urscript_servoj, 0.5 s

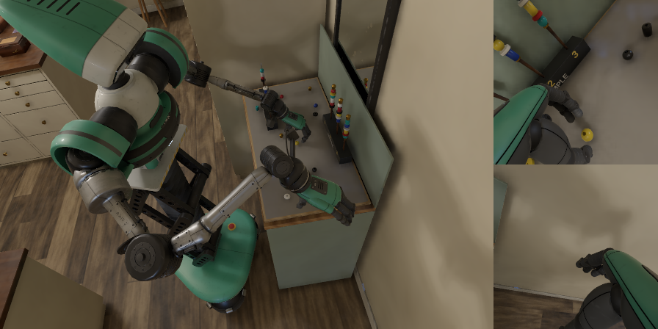R joints 70 41 -57 95 -131 83 -136, 578 -173 1158, 0 0 -100, 100 0 0, 96, tips 15 -12 123, 21 106 124, 4 106 125, -13 107 122, -28 104 102. L joints -6 43 -12 103 26 -50 24, 436 322 852, 0 0 -100, -100 -1 0, 41, tips 15 -19 125, 24 -74 125, 7 -75 125, -10 -40 66, -22 -39 59. Torso joints 393. Base. Camera 580 -575 1865, -25 57 -78, 96 23 -14
servoj([1.2245, 0.7230, -0.9958, 1.6626, -2.2795, 1.4522, -2.3773]) # right
rq_move(0) # right
set_thumb([0.015, -0.012, 0.123]) # right
set_index([0.021, 0.106, 0.124]) # right
set_middle([0.004, 0.106, 0.125]) # right
set_ring([-0.013, 0.107, 0.122]) # right
set_little([-0.028, 0.104, 0.102]) # right
servoj([-0.1076, 0.7559, -0.2084, 1.7970, 0.4577, -0.8744, 0.4164]) # left
rq_move(146) # left
set_thumb([0.015, -0.019, 0.125]) # left
set_index([0.024, -0.074, 0.125]) # left
set_middle([0.007, -0.075, 0.125]) # left
set_ring([-0.010, -0.040, 0.066]) # left
set_little([-0.022, -0.039, 0.059]) # left
set_torso([0.393])
set_base([0.000, 0.000, 0.0000])

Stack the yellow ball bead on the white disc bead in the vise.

servoj([-0.0959, 0.7222, -0.2358, 1.7251, 0.4347, -0.8183, 0.3999]) # left
rq_move(199) # left
set_thumb([0.015, -0.028, 0.125]) # left
set_index([0.024, -0.064, 0.125]) # left
set_middle([0.007, -0.065, 0.125]) # left
set_little([-0.021, -0.039, 0.059]) # left
set_base([0.000, 0.000, -0.0002])
